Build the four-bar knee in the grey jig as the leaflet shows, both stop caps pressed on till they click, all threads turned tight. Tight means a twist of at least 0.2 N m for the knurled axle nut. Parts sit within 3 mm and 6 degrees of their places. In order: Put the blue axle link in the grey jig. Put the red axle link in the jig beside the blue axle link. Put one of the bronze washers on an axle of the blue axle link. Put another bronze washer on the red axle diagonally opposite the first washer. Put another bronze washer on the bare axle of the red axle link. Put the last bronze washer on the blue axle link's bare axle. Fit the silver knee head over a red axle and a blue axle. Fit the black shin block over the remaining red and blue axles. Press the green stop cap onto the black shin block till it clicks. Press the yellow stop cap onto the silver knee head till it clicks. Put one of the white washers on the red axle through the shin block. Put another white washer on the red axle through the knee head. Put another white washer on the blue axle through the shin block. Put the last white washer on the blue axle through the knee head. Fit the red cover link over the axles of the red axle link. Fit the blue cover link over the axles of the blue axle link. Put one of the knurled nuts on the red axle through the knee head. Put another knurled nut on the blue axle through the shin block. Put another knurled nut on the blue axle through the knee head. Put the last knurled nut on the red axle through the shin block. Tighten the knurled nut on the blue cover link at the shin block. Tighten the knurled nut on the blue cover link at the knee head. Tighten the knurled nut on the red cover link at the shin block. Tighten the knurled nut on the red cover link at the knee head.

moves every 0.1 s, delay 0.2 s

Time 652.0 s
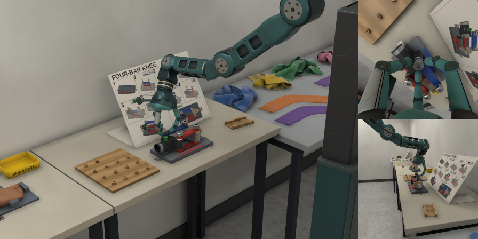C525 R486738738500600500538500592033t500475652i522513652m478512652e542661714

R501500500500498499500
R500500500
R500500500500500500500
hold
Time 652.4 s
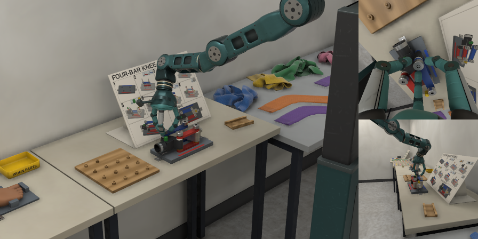C525 R487738738500600500521500598033t500475652i522513652m478512652e537654717

hold
hold
hold
hold
R500501500
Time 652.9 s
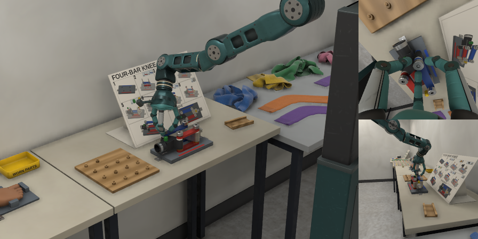C525 R487738738500600500521500598033t500475652i522513652m478512652e537653717

hold
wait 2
Rt500504500i496498500m504498500
R500500501500501500500
Rt500504500i496497500m504498500
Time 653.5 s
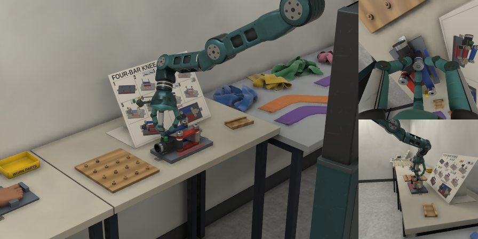C525 R487738738500600500521500598033t500475652i522513652m478512652e537653717

R500500500500501500500t500501500i499499500m501499500
R500500500500501500500t500507497i491495496m509495496
R500500500500501500500t500515493i482489490m518490490
R500500500500502500500t500519490i476486485m524486485
